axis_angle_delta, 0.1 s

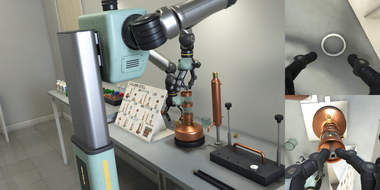R 422 -9 310, -6 2 -100, -100 -1 6, 6, tips 0 -13 144, 23 80 144, 0 11 146, -23 83 144. L 529 258 45, 0 0 -100, -77 64 -1, 51, tips 0 35 145, 23 -99 132, 0 -34 147, -23 -100 132. Base. Camera -519 -1119 674, 50 83 -26, 83 -54 -11

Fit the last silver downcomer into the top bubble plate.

right position: -0.1 0.0 -0.8; gripper: 0.0; thumb: 0.0 1.0 -0.4; index: 0.0 0.0 0.0; middle: 0.0 -1.5 -0.7; ring: 0.0 0.5 -0.4
left position: 0.0 0.1 0.0; gripper: 4.3; thumb: 0.0 -0.3 -0.1; index: 0.0 -0.3 -0.3; middle: 0.0 0.3 0.0; ring: 0.0 -0.2 -0.2
base: 0.0 0.0 0.0
